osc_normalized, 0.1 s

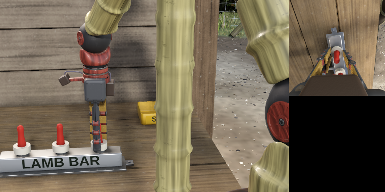R 585 379 78, 0 0 -100, -100 -5 0, 42. Camera -577 209 604, 94 4 -33, 4 -100 0

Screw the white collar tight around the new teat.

[0.003, -0.001, 0.000, -0.001, 0.000, -0.119, 0.55]
